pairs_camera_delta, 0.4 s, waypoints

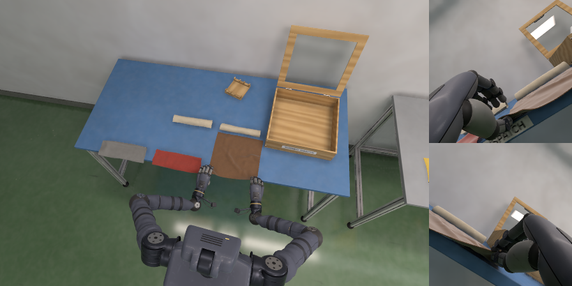R 221 209 1539, 8 -53 84, 0 -84 -54, 0, tips 16 41 125, 22 51 126, 4 48 126, -13 47 122, -27 48 109. L -21 163 1574, 31 -49 81, -14 82 55, 24, tips 15 -28 125, 21 -68 125, 4 -66 125, -13 -65 122, -28 -69 109. Base. Camera 2341, -4 -47 -88

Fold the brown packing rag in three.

R: position x=+0 y=+0 z=+0 thumb thumb_x=+2 thumb_y=+19 thumb_z=-7 index index_x=-1 index_y=-12 index_z=-5 middle middle_x=+0 middle_y=-5 middle_z=-3 ring ring_x=+0 ring_y=+1 ring_z=+0 little little_x=+0 little_y=+1 little_z=+0 | L: position x=+0 y=+0 z=+0 grip=-13 thumb thumb_x=+0 thumb_y=-8 thumb_z=+0 index index_x=+0 index_y=+6 index_z=+0 middle middle_x=+0 middle_y=+8 middle_z=+0 ring ring_x=+0 ring_y=+8 ring_z=+0 little little_x=+0 little_y=+9 little_z=+0 | base forward=+0 left=+0 turn_left=+0.0
